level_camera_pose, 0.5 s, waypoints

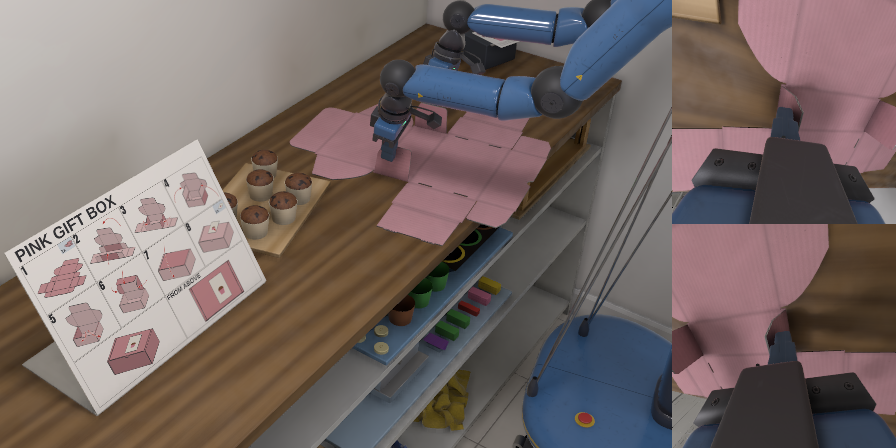R 233 1043 1902, -24 96 -12, 45 22 87, 0. L 120 1042 1683, -4 96 27, 45 -22 87, 0. Base. Camera 1105, 0 59 81, 100 0 0
R558761726476596488545522587000 L530761671496596527545478587000 B500500500

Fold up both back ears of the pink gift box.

R555772719482598499545509589000 L534772677490598515546491589000
